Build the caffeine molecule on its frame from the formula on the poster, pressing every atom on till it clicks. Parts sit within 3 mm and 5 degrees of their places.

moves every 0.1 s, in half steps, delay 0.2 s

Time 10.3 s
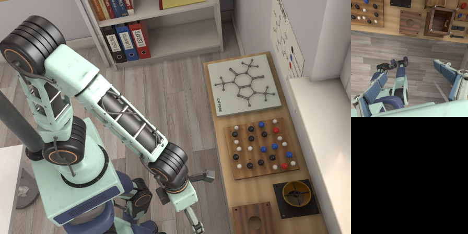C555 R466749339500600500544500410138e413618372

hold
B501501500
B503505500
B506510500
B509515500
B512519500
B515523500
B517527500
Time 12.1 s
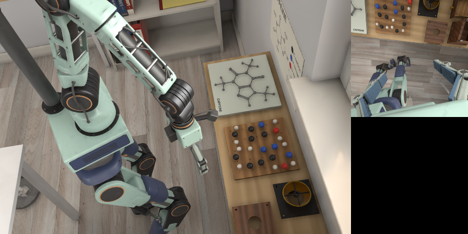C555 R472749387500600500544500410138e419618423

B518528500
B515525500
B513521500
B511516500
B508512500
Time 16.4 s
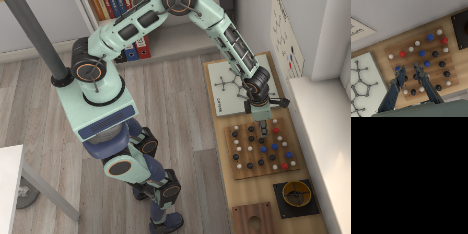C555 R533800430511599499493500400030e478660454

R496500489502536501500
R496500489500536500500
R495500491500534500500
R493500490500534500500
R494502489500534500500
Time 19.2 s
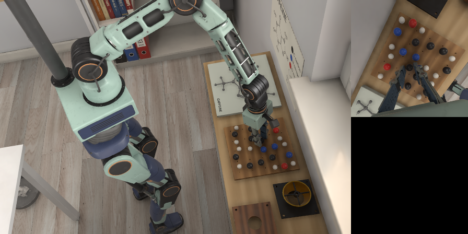C555 R530807425508600494435501424022e482668460

hold
hold
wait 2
R500488500
R501472503
R501456518
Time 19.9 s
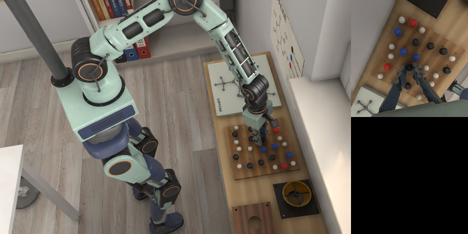C555 R530807425508600494435501424021e481668460

R501450542
R502458573
R503476597e472490577
R505492612
R507498613
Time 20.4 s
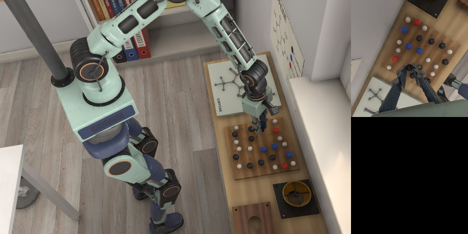C555 R530796436508600494435501424021e475661472

R505500612
R502500613
R503502611
R504500614
R505502612
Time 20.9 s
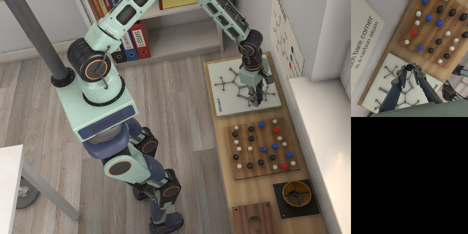C555 R531796467507600494435500424021e467664491

R504504609
R504508598503500499500
R504514580e482532540
R501518553e490530528
R502518525e499520513
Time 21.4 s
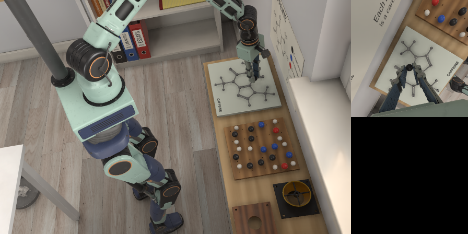C555 R532797495507600494435500424021e461671505

R501512507e504508502
Re503502499
hold
hold
hold
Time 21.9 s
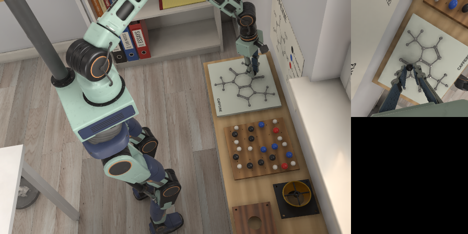C555 R532800500508600494435501424021e460674507

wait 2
R496508498
R495514498
R496518498
R498518499
R498522499
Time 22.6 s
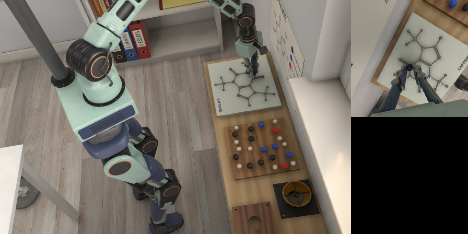C555 R531802500508600495435501424021e461675507

R496524498
R495528498
R493534497
R493536497
R493534497498500504500
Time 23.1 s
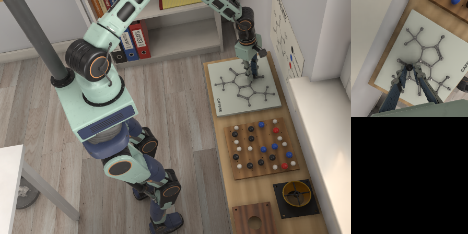C555 R531805500509599495435502424021e462676507

R496522498
R498512499
R498510499
hold
hold
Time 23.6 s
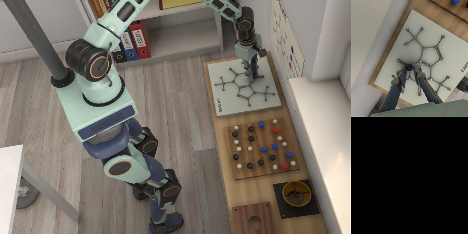C555 R531805500508599494435501424021e461676507

R498502499
R500496500
R500494500
hold
hold
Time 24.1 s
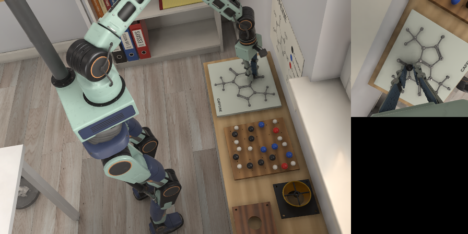C555 R531805500508600494435501424021e462676507

R500494500500500500510
R500494500500500500509
hold
hold
R499496502
R497482501
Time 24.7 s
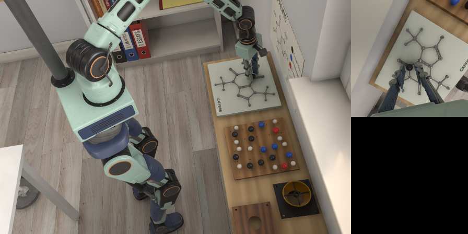C555 R531804500508600494435501424030e461675507

R496472485
R495468458499496502500
R490472428501492503500
R485484406501492503500
R484494392501490503500
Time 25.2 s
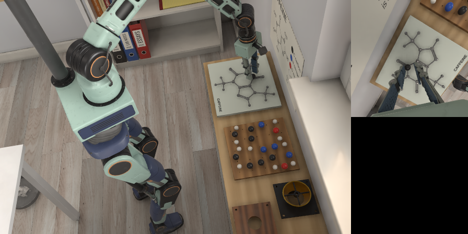C555 R530798494507600494436500423030e462668502

R483498390501488503500
R483500392501490503500
R482500389500490504500
R483500390502488505500
R483500392503490503500
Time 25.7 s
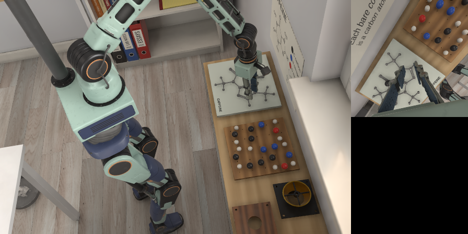C555 R526797465506600497444500417030e469659483

R483500390501490503500
R483500390501490503500e517496431
R483500390500490504500e517500431
R482500389500488504500e515500426
R483500392501488503500e512502424
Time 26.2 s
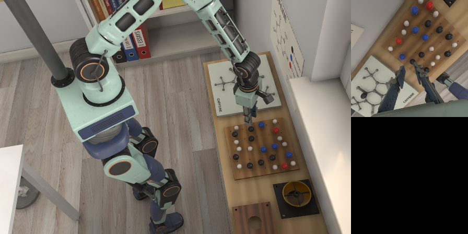C555 R522796436503600499453501412030e475657462

R482502389501490503500
R484506399501490503500
R486514413501492503500
R490518439499494502500
R494520464
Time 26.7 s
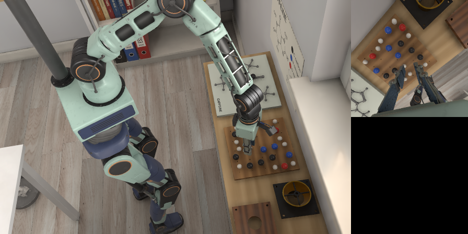C555 R518797407501600501462501407030e478659442

R499516487500498500500
R502508496
hold
R499500502
hold
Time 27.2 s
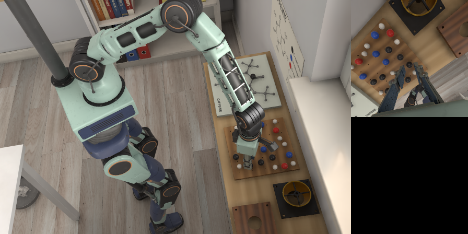C555 R517801400500600501465501406030e479662437

hold
hold
hold
R500512500
R503524499
R503526499
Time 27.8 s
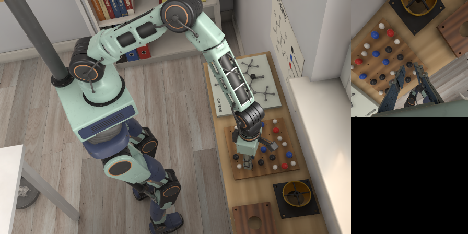C555 R517802400500600501464501407030e479663437

R501520498
R500514500
R500508500
R500504500
R500502500
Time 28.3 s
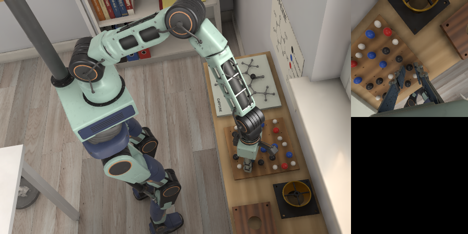C555 R517807400500600501464501407030e481666436

hold
R500500500500500500470
hold
hold
hold
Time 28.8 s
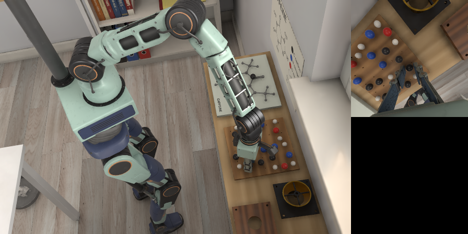C555 R517807400500600501464501407022e481667436

hold
hold
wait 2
R500488500
R500474504
R501458518
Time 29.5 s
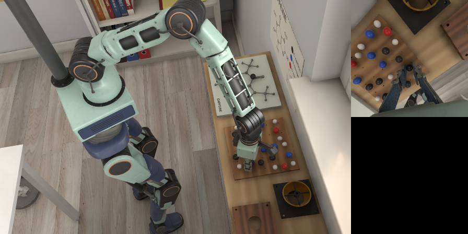C555 R517807400500600501464501407021e481666436

R501450538
R500458568
R500476594
R501490606e487484578
R500498607e489490578
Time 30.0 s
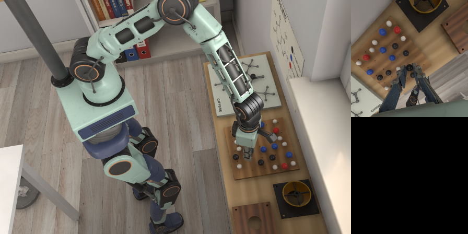C555 R517796411500600501464501407021e476656447

R500500607e486492570
R500500607e484494565
R500502609e483496567
R500502607e482498566
R501500606e480502565
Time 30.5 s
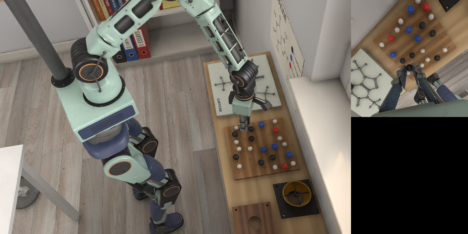C555 R517796440500600501464500407021e472655467

R500500607e476502564
R500500607e477506562
R500502607e475508561
R499500607
R500500607
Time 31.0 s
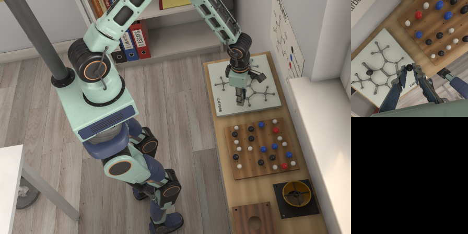C555 R516796469499600500464500407021e466656485

R500502607
R500504603
R500508594
R499514576
R500518550
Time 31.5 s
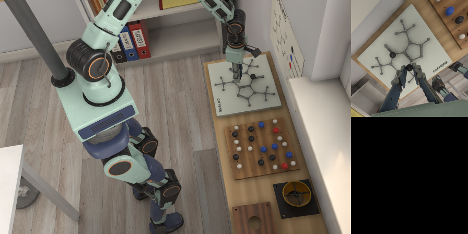C555 R516797498499600500464500407021e459661500

R500518524
R501510507
R502504501
hold
hold
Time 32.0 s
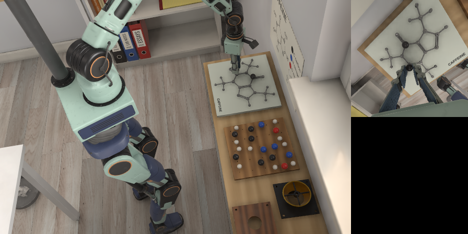C555 R516800507499600501464500407021e459665503

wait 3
R498506499
R498512499
R498516499
R500516500
R500520500
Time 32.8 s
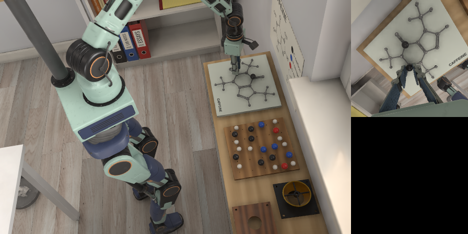C555 R516802507499600501464500407021e459666503

R496524498
R495526498
R493532497
R493534497
R493532497
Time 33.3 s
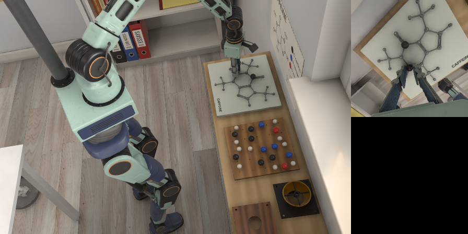C555 R516805507500600501465501407021e460668503

R495522498
R498510499
R498508499
hold
hold
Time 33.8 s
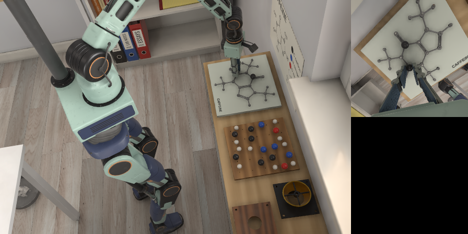C555 R516805507500600501465501406021e460667503

R498502499
R500496500
hold
hold
hold
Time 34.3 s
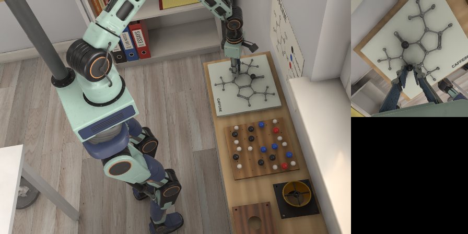C555 R516805507500600501465501406021e460667503

R500494500497502501510
R500494500497502501509
hold
R498502499
R498496499
R498486499
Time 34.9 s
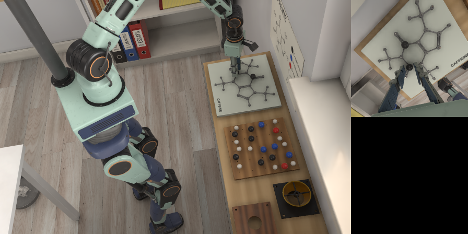C555 R516804507499600500464500407030e460667504

R503474488500498500500
R510466467501496498500
R515470441501496498500e506472472
R519482419499494497500
R523494409497492497500
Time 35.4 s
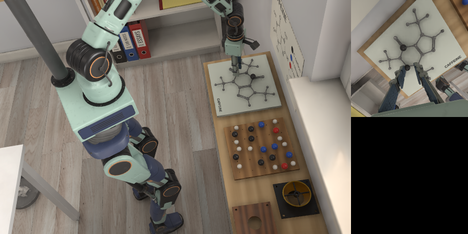C555 R517797500500600500466500406030e459662500

R524498406498494495500
R523498405500494496500
R521500404499492497500
R523500405497492497500
R523500403498494495500
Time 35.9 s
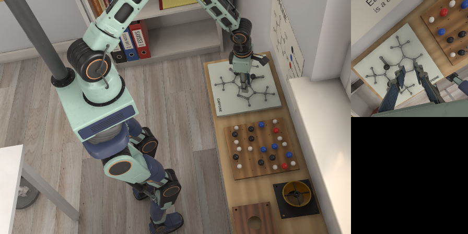C555 R524796475504600500473501404030e467658485

R523500405498494495500
R523502405500492496500
R520508415499492497500e524510447
R518516425499494497500
R513520447499496497500
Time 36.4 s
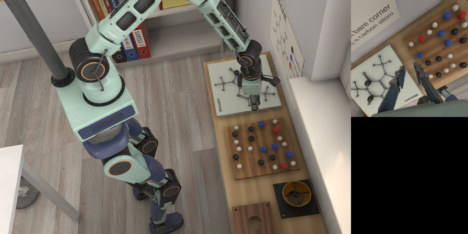C555 R530797450508600499479501402030e474658469

R508520468
R502516490
R501508498498500499500
hold
hold
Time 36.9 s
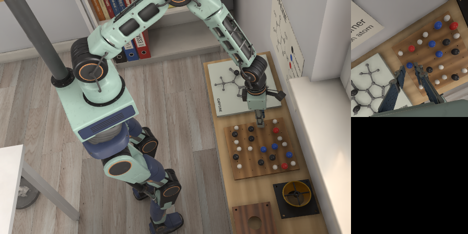C555 R532801442510600499481501402030e478661463

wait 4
R502510501
R502522501
R502526501
R499520502
R499514502
